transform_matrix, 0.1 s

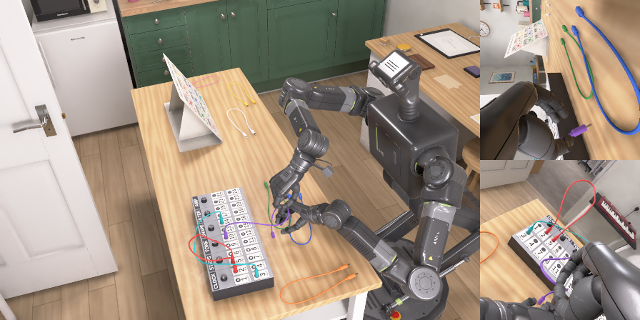R 535 115 186, 0 0 -100, 98 18 0, 0, tips 18 40 107, 19 52 108, 7 45 63, -10 43 56, -22 41 51. L 533 80 64, 72 -12 -68, 7 99 -10, 25, tips 15 -27 124, 24 -66 125, 6 -67 125, -10 -40 66, -22 -39 60. Base. Camera 915 1067 1213, -20 -75 -63, -95 30 -6
right matrix: -0.184 0.983 0.005 0.535 0.983 0.184 -0.002 0.115 -0.003 0.004 -1.000 0.186; gripper: 0.000; thumb: 0.018 0.040 0.107; index: 0.019 0.052 0.108; middle: 0.007 0.045 0.063; ring: -0.010 0.043 0.056; little: -0.022 0.041 0.051
left matrix: -0.688 0.072 0.722 0.533 -0.026 0.992 -0.123 0.080 -0.725 -0.103 -0.681 0.064; gripper: 0.025; thumb: 0.015 -0.027 0.124; index: 0.024 -0.066 0.125; middle: 0.006 -0.067 0.125; ring: -0.010 -0.040 0.066; little: -0.022 -0.039 0.060
base: 0.000 0.000 0.000

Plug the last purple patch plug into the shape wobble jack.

right gripper: 0.001; thumb: 0.020 0.061 0.092; index: 0.024 0.033 0.093; ring: -0.011 0.043 0.056; little: -0.021 0.041 0.051
left matrix: -0.688 0.071 0.723 0.551 -0.048 0.989 -0.143 0.077 -0.725 -0.133 -0.676 0.049; little: -0.021 -0.039 0.060
